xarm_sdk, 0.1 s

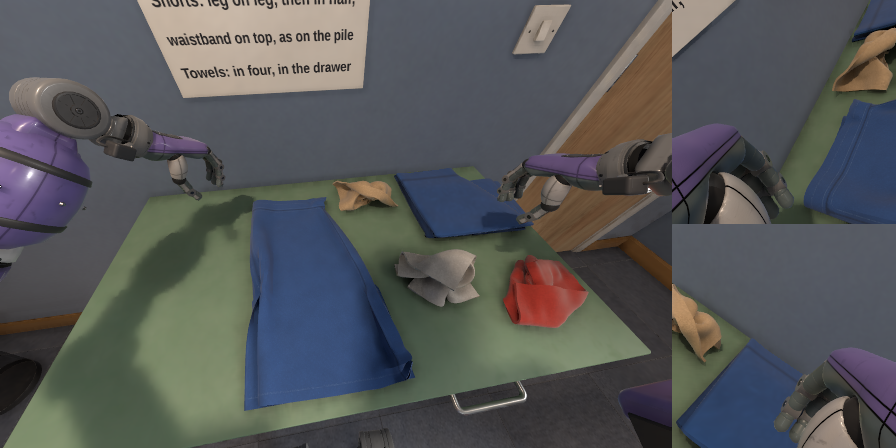R 429 -388 952, 9 0 -100, 100 1 9, 37, tips 15 21 124, 21 73 125, 4 73 125, -13 73 121. L 599 206 933, 0 0 -100, -77 63 0, 36, tips 15 -21 124, 21 -73 125, 4 -73 125, -12 -73 121. Base. Head -9 49. Camera 182 -12 1245, 65 -10 -75, -15 -99 0
right.set_servo_cartesian([428.9, -387.7, 952.4, 175.0, -0.2, 90.6])
right.set_gripper_position(329)
right.move_thumb(15.2, 20.8, 124.3)
right.move_index(20.7, 72.9, 124.9)
right.move_middle(4.1, 73.0, 125.1)
right.move_ring(-12.5, 73.3, 121.2)
left.set_servo_cartesian([599.1, 206.4, 933.1, -179.8, -0.1, -129.3])
left.set_gripper_position(323)
left.move_thumb(15.2, -21.3, 124.4)
left.move_index(20.6, -72.8, 125.0)
left.move_middle(4.1, -72.6, 125.2)
left.move_ring(-12.2, -73.0, 121.3)
base.move(0.0, 0.0, 0.0)
head.move(-8.7, 48.7)

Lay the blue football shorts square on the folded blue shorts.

right.set_servo_cartesian([428.7, -360.3, 951.4, 176.0, -0.4, 91.1])
right.set_gripper_position(513)
right.move_thumb(15.2, 7.8, 124.3)
right.move_index(20.7, 85.9, 124.9)
right.move_middle(4.1, 86.0, 125.1)
right.move_ring(-12.6, 86.3, 121.2)
left.set_servo_cartesian([587.8, 199.0, 932.2, -179.8, -0.1, -126.8])
left.set_gripper_position(505)
left.move_thumb(15.2, -8.2, 124.4)
left.move_index(20.6, -85.9, 125.0)
left.move_middle(4.1, -85.6, 125.2)
left.move_ring(-12.2, -86.0, 121.3)
base.move(-0.1, -0.2, 0.0)
